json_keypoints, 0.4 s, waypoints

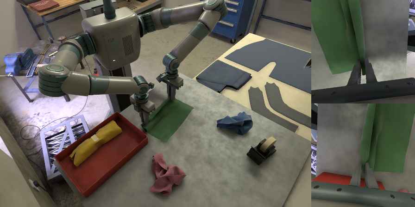R 526 -107 38, 0 0 -100, 97 25 0, 12. L 469 114 38, 0 0 -100, -97 -25 0, 13. Base. Camera 1130 -391 887, -58 35 -73, 56 83 -5
{"right": {"points": [525.8, -106.6, 158.3, 510.7, -111.0, 38.3, 541.6, -103.1, 38.3]}, "left": {"points": [469.2, 113.1, 157.8, 453.4, 109.6, 37.8, 485.1, 117.6, 37.8]}, "base": [0.0, 0.0, 0.000]}

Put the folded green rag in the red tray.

{"right": {"points": [518.2, -108.3, 154.5, 504.3, -112.4, 34.5, 532.4, -105.2, 34.5]}, "left": {"points": [459.4, 110.6, 154.1, 445.3, 107.6, 34.1, 472.8, 114.6, 34.1]}, "base": [-0.7, 0.1, 0.000]}
